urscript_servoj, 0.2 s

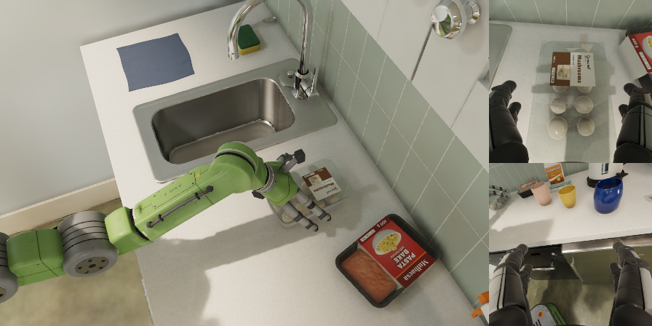R joints 8 -21 68 68 80 -101 81, 577 -73 89, 47 69 -55, 72 -66 -21, 126, tips 18 -74 147, 18 74 147, -18 74 147, -18 -74 147. L joints 45 19 46 47 24 -87 118, 551 683 57, 42 46 -78, 74 -67 0, 126, tips 18 86 139, 18 -87 138, -18 -87 138, -18 87 138. Torso joints 699. Camera 670 167 936, -25 51 -82, 92 40 -4
servoj([0.1343, -0.3636, 1.1840, 1.1918, 1.3968, -1.7601, 1.4220]) # right
rq_move(0) # right
set_thumb([0.018, -0.074, 0.147]) # right
set_index([0.018, 0.074, 0.147]) # right
set_middle([-0.018, 0.074, 0.147]) # right
set_ring([-0.018, -0.074, 0.147]) # right
servoj([0.7923, 0.3249, 0.8034, 0.8212, 0.4169, -1.5160, 2.0574]) # left
rq_move(0) # left
set_thumb([0.018, 0.086, 0.139]) # left
set_index([0.018, -0.087, 0.138]) # left
set_middle([-0.018, -0.087, 0.138]) # left
set_ring([-0.018, 0.087, 0.138]) # left
set_torso([0.699])

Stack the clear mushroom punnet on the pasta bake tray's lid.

servoj([0.7925, 0.3276, 0.7892, 0.8173, 0.4074, -1.4913, 2.0477]) # left
set_thumb([0.018, 0.083, 0.141]) # left
set_index([0.018, -0.081, 0.142]) # left
set_middle([-0.018, -0.081, 0.142]) # left
set_ring([-0.018, 0.081, 0.142]) # left
